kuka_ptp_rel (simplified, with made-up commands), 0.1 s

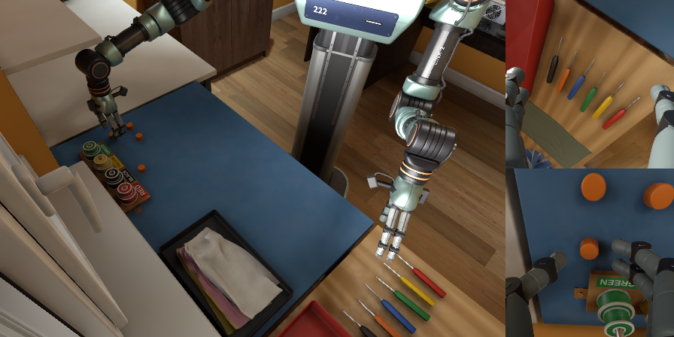R joints 4 53 64 54 -75 -93, 410 -628 36, 7 -2 -100, 31 95 0, 46, tips 0 -33 145, 12 31 146, -12 31 146. L joints 10 0 113 0 -99 0, 534 235 165, 40 0 -92, -92 0 -40, 126, tips 0 75 145, 12 -74 147, -12 -74 147. Torso joints 734. Base. Camera 1006 56 837, -61 -19 -77, -36 93 5

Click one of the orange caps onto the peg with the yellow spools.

R: PTP_REL {A1 0.06, A2 0.02, A3 -0.31, A4 0.07, A5 0.11, A6 -0.26}
R: GRIP(46.8)
